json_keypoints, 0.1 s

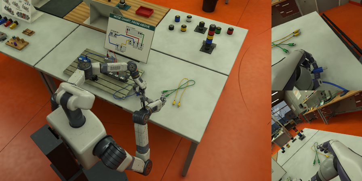R 520 -82 235, 58 72 -38, 76 -65 -6, 96, tips 15 -12 123, 21 106 124, 4 106 125, -13 107 122, -28 104 102. L 577 115 19, -34 -1 -94, -31 95 10, 1, tips 18 -35 106, 20 -57 108, 6 -44 65, -10 -41 57, -21 -41 52. Base. Camera -149 -645 1400, 42 46 -78, 70 -71 -4
{"right": {"points": [450.1, -167.8, 280.6, 476.2, -44.2, 237.9, 564.2, -119.5, 231.4], "thumb": [14.9, -12.0, 123.1], "index": [21.1, 105.7, 124.2], "middle": [3.9, 106.3, 125.3], "ring": [-12.5, 106.7, 121.6], "little": [-28.2, 104.4, 102.2]}, "left": {"points": [618.2, 116.2, 132.1, 574.0, 124.7, 20.4, 580.4, 105.1, 18.3], "thumb": [17.8, -34.8, 105.9], "index": [19.6, -57.1, 107.8], "middle": [6.1, -44.0, 64.5], "ring": [-9.6, -41.4, 57.1], "little": [-21.4, -40.5, 51.9]}, "base": [0.0, 0.0, 0.000]}

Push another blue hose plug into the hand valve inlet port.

{"right": {"points": [449.7, -167.7, 280.8, 475.9, -44.2, 238.0, 563.8, -119.5, 231.6]}, "left": {"points": [604.0, 124.6, 169.7, 571.2, 136.8, 54.4, 577.8, 118.1, 52.3], "thumb": [19.4, -50.1, 96.7], "index": [21.9, -41.6, 97.2], "middle": [6.1, -44.4, 63.3], "ring": [-10.1, -41.9, 56.7], "little": [-21.2, -40.7, 51.3]}}
